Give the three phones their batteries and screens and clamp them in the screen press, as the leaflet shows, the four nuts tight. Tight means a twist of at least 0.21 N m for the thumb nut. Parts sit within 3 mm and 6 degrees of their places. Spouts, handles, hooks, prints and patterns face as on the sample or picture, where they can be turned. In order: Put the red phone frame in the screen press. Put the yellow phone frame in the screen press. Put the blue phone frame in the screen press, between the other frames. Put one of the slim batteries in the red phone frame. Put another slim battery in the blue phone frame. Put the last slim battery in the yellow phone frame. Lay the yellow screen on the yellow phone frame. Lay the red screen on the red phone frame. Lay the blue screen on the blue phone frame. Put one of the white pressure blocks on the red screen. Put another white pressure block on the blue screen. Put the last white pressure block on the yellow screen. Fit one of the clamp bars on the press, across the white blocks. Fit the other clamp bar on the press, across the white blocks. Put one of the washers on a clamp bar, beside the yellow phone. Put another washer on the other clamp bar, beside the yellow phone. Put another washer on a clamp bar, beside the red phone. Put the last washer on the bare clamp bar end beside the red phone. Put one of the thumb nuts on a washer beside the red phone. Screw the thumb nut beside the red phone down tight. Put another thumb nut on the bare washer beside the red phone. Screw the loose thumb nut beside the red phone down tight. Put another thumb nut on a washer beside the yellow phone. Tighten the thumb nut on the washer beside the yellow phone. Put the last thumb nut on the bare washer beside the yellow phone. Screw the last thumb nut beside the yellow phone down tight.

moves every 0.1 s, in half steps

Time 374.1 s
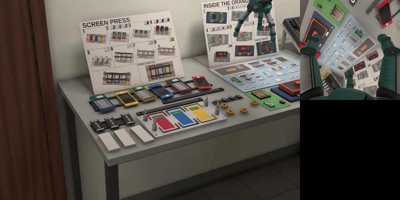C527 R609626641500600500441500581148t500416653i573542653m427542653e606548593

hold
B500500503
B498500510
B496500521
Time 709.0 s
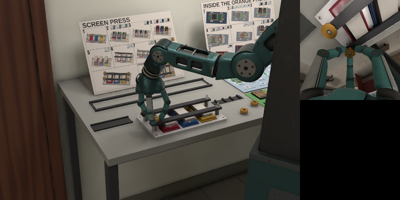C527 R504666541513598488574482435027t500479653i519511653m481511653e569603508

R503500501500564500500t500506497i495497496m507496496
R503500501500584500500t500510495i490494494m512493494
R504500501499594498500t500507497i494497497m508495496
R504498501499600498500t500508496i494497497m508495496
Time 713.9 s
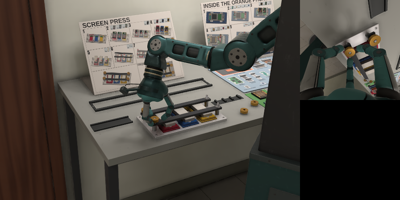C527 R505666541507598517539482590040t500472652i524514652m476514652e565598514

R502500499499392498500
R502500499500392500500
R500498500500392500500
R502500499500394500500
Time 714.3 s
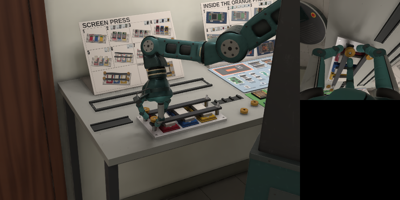C527 R505666541493598517464482591040t500472652i524514652m476514652e559592516

R503500501499398498500
R501500502499398498500
R499498503500400500500
R500500500500400500500
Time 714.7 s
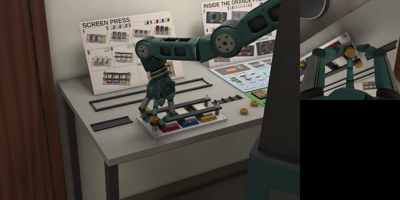C527 R505666542484598508412482544040t500472652i524514652m476514652e555589516

R500500500500400500500
R500500500500398500500
R501500502500396500500
R499500504503396501500
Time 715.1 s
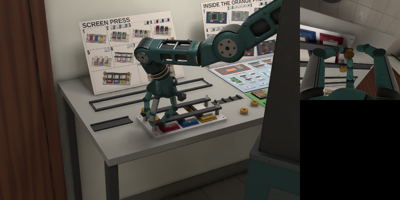C527 R505666541483598495406482472040t500472652i524514652m476514652e556591513

R496498514503394503500
R498502505500392500500
R497500503500390500500
R499500498500390500500
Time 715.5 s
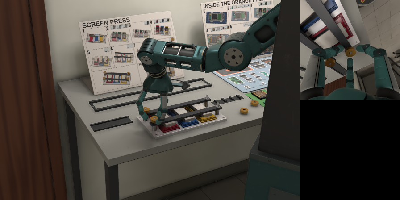C527 R504666542492598483453481413040t500472652i525514652m476514652e560596510

R501500497500392500500
R499500498501394502500
R498500501501396502500
R498500501500398500500
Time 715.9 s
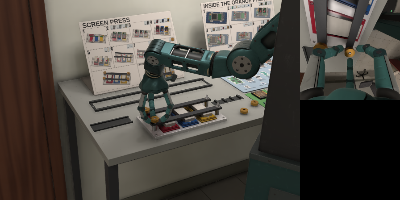C527 R504666541503598482518482403040t500472652i525514652m476514652e566601508

R498500501500402500500
R499500498501410502500
R501500497501426502500
R502500499500446500500
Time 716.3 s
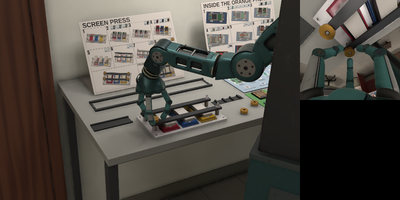C527 R504666541514598488576482437040t500472652i524514652m476514652e569603508

R499500503500470500500
R501500502
R500500500500498500500
hold
Rt500502500i498499500m501499500
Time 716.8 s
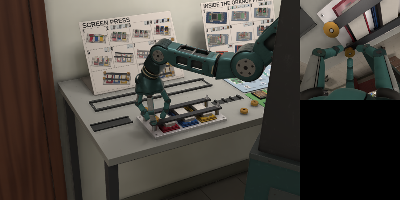C527 R504666542515598490581482444040t500472652i525514652m476514652e569603508

R502498499500502500500t500505500i496498500m503498500
hold
R500500500500504500500t500505500i496498500m503498500
R500502500500508500500t500505500i496498500m503498500
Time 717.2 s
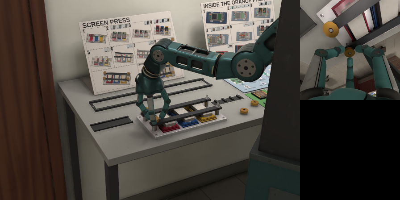C527 R504666541515598490580482443032t500476652i521512652m478512652e569603508

R500500500500524500500i496498500m503498500
R502500499500542500500t500499500m503498500
R504500499500564500500t500503499i497498499m502499499
R502500499500582500500t500508497i492495496m507496497
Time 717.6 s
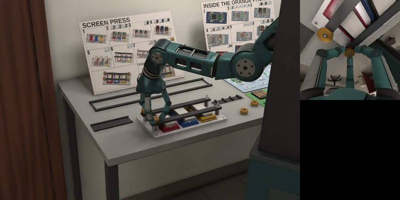C527 R505666541511598486560482422027t500477653i518511653m481511652e568603508

R503500501500594500500t500513495i487492493m512493494
R503500501500600500500i489493494m511494495
R502498499500604500500i489493494m511493494
R502498499500606500500t500512495m512493494
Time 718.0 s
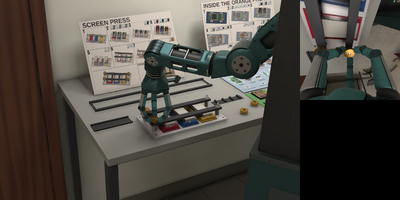C527 R505666541499598482495482402024t500479652i517510652m482510651e565600508

R502498499500608500500t500513494i487492493m513492493
R502498499499610498500t500515493i485491492m515491492
R502498499499610498500i485490491m515490491
R502498499500608500500m515490491
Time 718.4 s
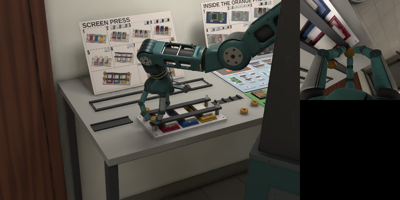C527 R505667541487598488426482435024t500480652i517510651m482510651e559595510

R502498499500606500500i485490491m515490491
R502498499500606500500
R502498499498604501500
R501498497498602501500t500516492i484490490m515490491
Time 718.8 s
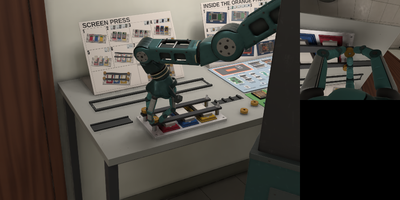C527 R504667541482598501402482504023t500480652i517510651m483510651e555590514

R501498497500600500500i484490490m516490491
R501498497500600500500i484490490m516490491
R501498497499602503500i484489491m516489491
R501498497499602503500i484489491m516489491
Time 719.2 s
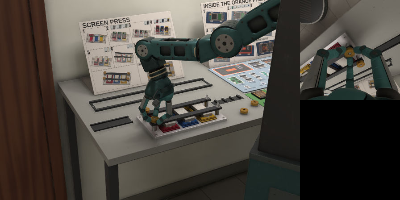C527 R504667541487598512423482562023t500480652i517510651m483510651e556589516

R499498498501602502500i484489491m516489491
R499498498501604502500i483489490m516489491
R499498498501606502500i483489490m515489491
R500498500499608503500i483489490m515489491
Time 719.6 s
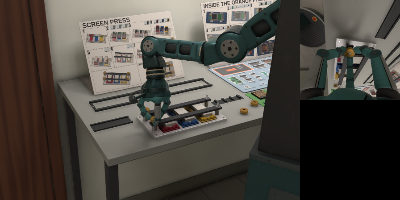C527 R504667541500598518495482598023t500480652i517510652m483510651e560593516

R500498500501610502500i483489490m515489491
R500496500501612502500i484489490m515489491
R498496501501612502500i484489490m515489491
R498498501501608504500i484489490m515489491
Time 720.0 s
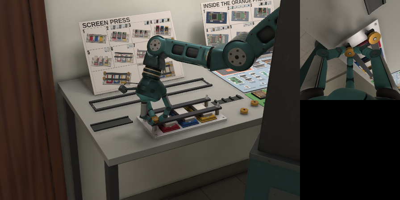C527 R504667541514598512567482572023t500479652i517510651m483510651e565598514

R500496500503604503500i484489490m515489491
R500496500503602501500i484489490m515489491
R500498500503600501500i484489490m514489491
R499496503503592501500i484488490m514489491
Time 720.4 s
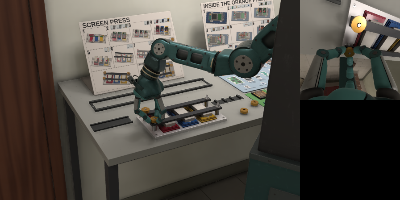C527 R504667541519598500598481508023t500479652i517510651m483510651e569602511

R500496500503574501500i484488490m514489491
R500496500503556501500i485488490m514489491
R498496501503530501500t500515494i487489492m512490493
R498496501503510501500t500516492i485488490m514489491
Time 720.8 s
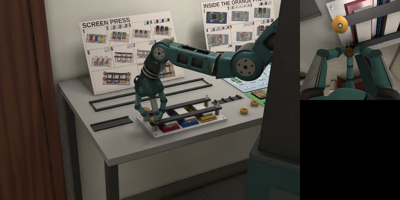C527 R504667541517598493593481468023t500479652i517510651m483510651e570603509

Rt500514493i488490492m511490493
Rt500512495i491491494m508492495
Ri491491494m508492495
Ri491491494m508491495
R498494501i490491494m509491495
Ri490491494m509491495
R498494501i491491494m509491495
Rt500513494i489489493m511490493
Rt500515493i487488492m513488492
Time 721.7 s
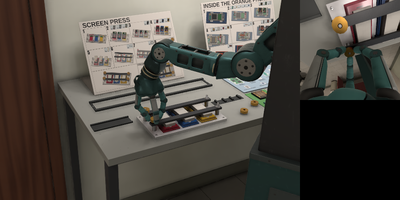C527 R504667541517598494593482467023t500479652i517510651m483510651e570603509

Rt500516492i485487490m515487490
Rt500508497i492493496m508493496
R497494499500498500500t500499500i501500500m499500500
R497494499501486502500
R499496498502470506500t500498500i501501500m498501500
R504502499501454508500t500498500i501501499m498501500
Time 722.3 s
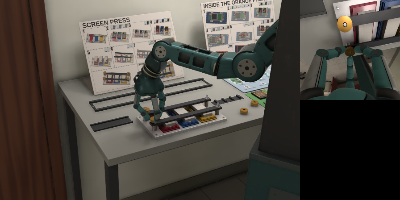C527 R504666541515599497597485481027t500478652i519511652m481511652e570604509

R504504499501438510500t500497500i502501500m497502500
R502504499500426511500t500494500i506503500m496503500
R502502499497418510500m496502501
R502502499496414508500m497502501
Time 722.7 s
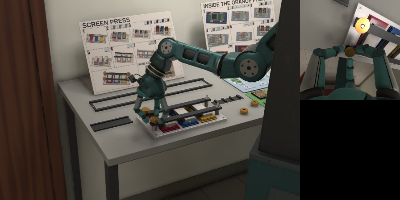C527 R504666541508600503593492535038t500472652i524514652m477513652e573604511

R502500499499410504500
R500500500500406500500
R500500500501404497500m499501500
R500498500505404496500
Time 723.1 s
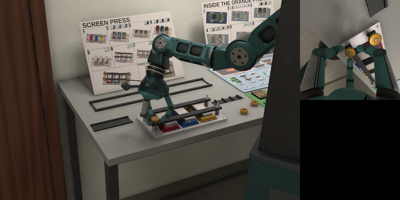C527 R504666541504600507550491586040t500471652i525514652m476514652e567599516

R499498498509402497500
R499496498512402498500
R501496497512402498500
R504498499508404499500
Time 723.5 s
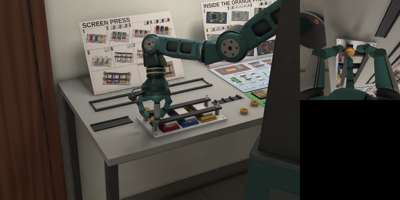C527 R504666541497599516482483597041t500471652i525514652m475514652e560593517

R502500499504406501500
R500498500503416501500
R500498500500432500500
R502500499499454498500
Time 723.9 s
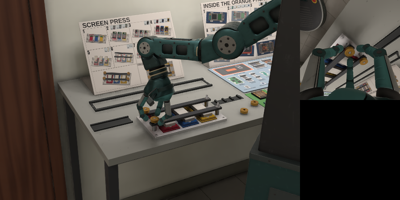C527 R505666541488598513433482572041t500471652i525514652m475514652e557590516

R500500500500478500500
hold
hold
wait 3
R502502499
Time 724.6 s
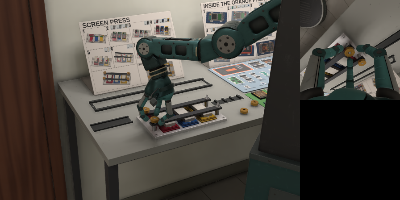C527 R504666541487598512429482569041t500471652i525514652m475514652e556589516

hold
hold
hold
R500502500t500505500i496498501m505497500
Rt500511500i491495501m510494500
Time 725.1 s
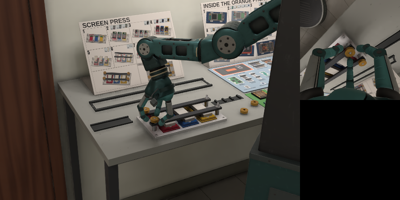C527 R505666541487598512430482569040t500472652i524514652m476514652e556590516

Rt500506500i495497500m505497500
Rt500508497i490494495m510494495
Rt500516491i480488487m521488487
Rt500526485i470483478m531482477
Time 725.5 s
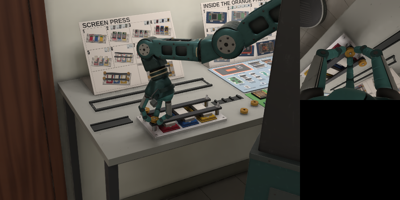C527 R505667541487598512430482569024t500480651i518510651m482510651e556590516

Rt500520490i476486485m525486484
Rt500517492i479488488m523487487
R501498502500512500500m523487486
R500498500500532500500
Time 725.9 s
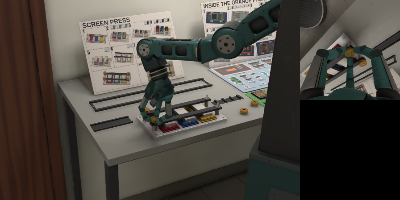C527 R505667541487598513432482571023t500481651i517510651m483510651e556589516

R498498501500560500500
R498498501500586500500t500520490i476486485m526485483
R499498503496600499500t500519490i478487486m525485484
R499500503491608499500t500521488i475486483m527484481
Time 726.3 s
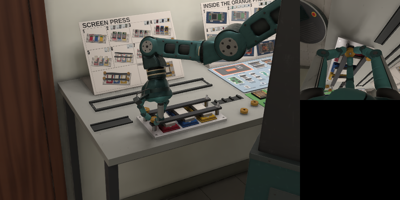C527 R504667541497599516479483596023t500481651i517510651m483510651e559592517

R499500504487612500500t500523487i472484481m530482478
R499502504487612505500t500525486i471483479m532481476
R501502504489610506500m532481476
R503500503495610504500m532481476
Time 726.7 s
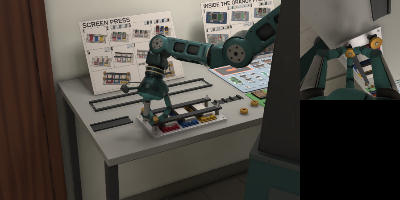C527 R504667541505600507555492583022t500481651i516509650m483510651e566598517

R503502501499608503500
R503502501501604502500
R504500501501600502500
R504500499501596502500
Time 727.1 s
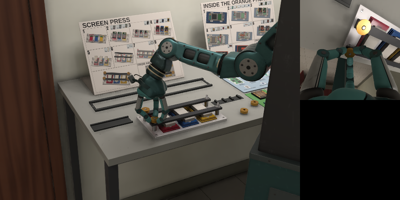C527 R504667542507600501597493523022t500482651i516509650m482510651e574605511

R502502499502580499500
R501502497502560499500i472485480m532481476
R502502495502542499500
R502502495500532500500t500523486i473485481m533480475
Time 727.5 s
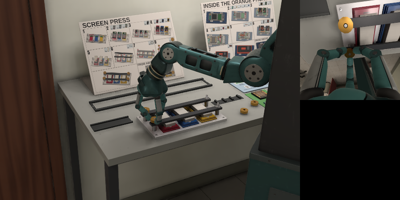C527 R504667542507600498597493479022t500482651i515509650m481511652e575607507

R501502496500524500500
R499502496500516500500i473486482m533480475
R497502499502510499500i473486482m531481476
Ri473486482m530481476
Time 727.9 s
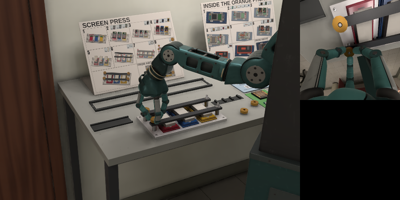C527 R505666541507600497594493468021t500479651i515509650m484509651e576607506

Ri474486483m530481477
R496504499500502500500i474486483m530481477
Ri474486483m530481477
R496504501t500514494i486492493m516489491
Rt500501500i499500500m501500500
Rt500499500i501500500m499500500
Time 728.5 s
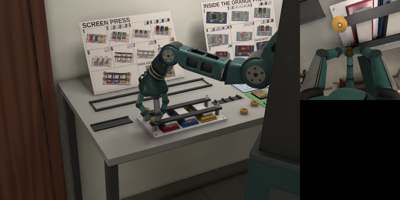C527 R505666541507600498594493468023t500479652i516509650m483510652e576607506

Rt500498500i501501500m499501500
R498504501t500498499i501500499m499500499
Rt500497499i501501499m499501499
Rt500496500i505503500m495503499
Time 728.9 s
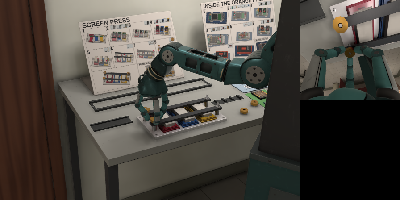C527 R504667541507600497594493467029t500476651i519511650m480511652e576607506

Rt500496501i506504501m494503500
Rt500497501i506503502m495503501
Rt500498501m498501501
hold
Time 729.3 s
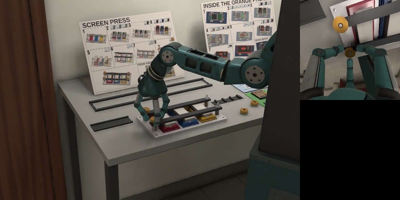C527 R504667541507600498594493467041t500472652i525514652m475514652e575607506

hold
Rt500499500
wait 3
R500500500500498500500
R500500500500494500500
R500500500500480500500
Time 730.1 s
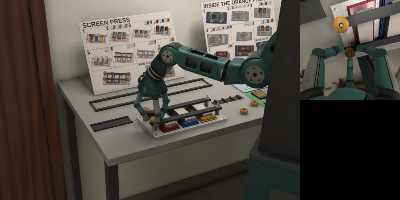C527 R504667541507600498595493470041t500471652i525514652m475514652e576607506

R502500499500462500500
R502500499500444500500
R500500500500432500500
R498498501500434500500
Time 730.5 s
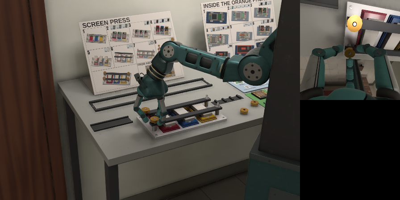C527 R504667541507600501599493511041t500471652i525514652m475514652e575606509

R500500500498446501500
R500500500498468501500
hold
hold
